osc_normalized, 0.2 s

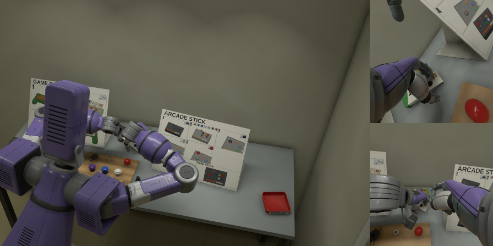R 513 -34 184, 8 44 -90, 99 -11 4, 0, tips 32 78 94, 29 110 121, 5 40 64, -10 37 59. L 594 22 38, 5 0 -100, -92 38 -5, 55, tips 15 -14 125, 24 -80 126, 7 -90 127, -10 -40 66. Base. Camera -601 -822 1400, 70 33 -64, 46 -89 4

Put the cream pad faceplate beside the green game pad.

[0.000, 0.000, 0.000, 0.000, 0.000, 0.000, 1.00, 0.000, 0.000, 0.000, 0.000, 0.000, 0.000, 0.000, 0.000, 0.000, 0.000, 0.000, 0.000, 0.071, 0.048, 0.042, 0.073, -0.030, 0.039, -0.48, -0.001, 0.016, 0.002, 0.000, -0.019, 0.000, 0.000, 0.055, 0.003, 0.000, 0.000, 0.000, 0.000, 0.000, 0.000]
